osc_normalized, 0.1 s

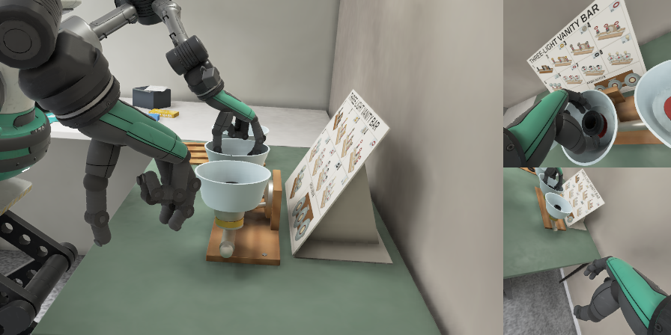R 424 -441 233, 1 -1 -100, 74 67 0, 62, tips 14 8 124, 23 85 125, 6 85 126, -10 40 66, -22 39 60. L 502 118 145, -1 -1 -100, -94 -35 1, 53, tips 15 -13 124, 24 -81 125, 6 -80 125, -10 -40 66, -22 -39 59. Base. Camera 533 -945 457, 0 95 -30, 100 2 6

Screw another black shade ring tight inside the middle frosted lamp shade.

[0.000, 0.000, 0.000, 0.000, 0.000, 0.000, -0.29, 0.000, 0.000, 0.000, 0.000, 0.000, 0.000, 0.000, 0.000, 0.000, 0.000, 0.000, 0.000, 0.000, 0.000, 0.000, 0.003, -0.001, -0.001, 0.001, -0.004, 0.318, -0.10, 0.000, 0.000, 0.000, 0.000, 0.000, 0.000, 0.000, 0.000, 0.000, 0.000, 0.000, 0.000, 0.000, 0.000, 0.000, 0.000, 0.000, 0.000]
